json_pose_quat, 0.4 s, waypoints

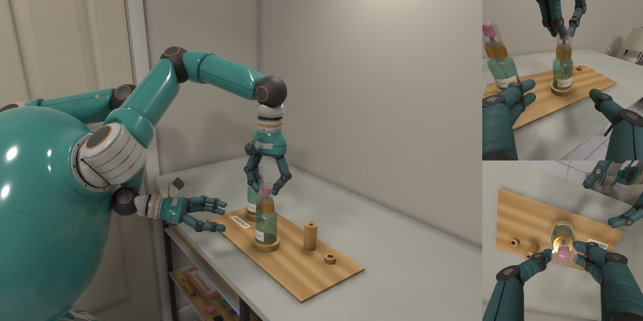R 354 -435 174, -1 3 -100, -1 100 3, 28, tips 0 -22 144, 12 22 146, -12 23 146. L 279 -342 94, 62 -75 -23, -77 -64 -1, 83, tips 0 51 146, 12 -49 146, -12 -50 146. Camera -326 -880 533, 75 57 -33, 61 -80 -1
{"right": {"position": [0.354, -0.435, 0.174], "rotation": [0.004, 0.006, -1.000, -0.014], "gripper": 0.028, "thumb": [0.000, -0.022, 0.144], "index": [0.012, 0.022, 0.146], "middle": [-0.012, 0.023, 0.146]}, "left": {"position": [0.279, -0.342, 0.094], "rotation": [0.262, 0.708, -0.336, 0.564], "gripper": 0.083, "thumb": [0.000, 0.051, 0.146], "index": [0.012, -0.049, 0.146], "middle": [-0.012, -0.050, 0.146]}}

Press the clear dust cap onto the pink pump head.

{"right": {"position": [0.354, -0.435, 0.179], "rotation": [0.005, 0.006, -1.000, -0.014], "gripper": 0.013, "thumb": [0.000, 0.008, 0.130], "index": [0.012, -0.003, 0.136], "middle": [-0.012, -0.002, 0.137]}, "left": {"position": [0.280, -0.342, 0.095], "index": [0.012, -0.050, 0.146]}}
